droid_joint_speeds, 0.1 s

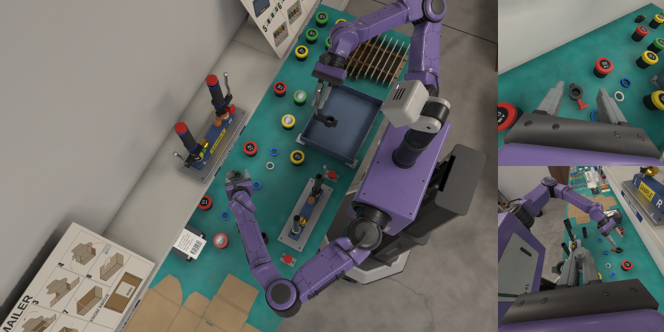R joints 142 68 71 127 139 62 -56, 349 -62 410, 0 85 -53, 100 0 0, 13. L joints 98 69 66 113 92 28 -24, 549 183 109, 48 -59 -64, -78 -63 0, 62. Torso joints 719. Base. Camera 159 531 1556, 24 -26 -94, -89 -45 -10

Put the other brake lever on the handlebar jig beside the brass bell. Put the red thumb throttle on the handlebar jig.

[0.00, 0.00, 0.00, 0.00, 0.00, 0.00, 0.00, 1.00, 0.04, -0.08, -0.10, 0.13, -1.20, -0.04, 1.44, 0.34, 0.000, 0.000, 0.000, 0.00]
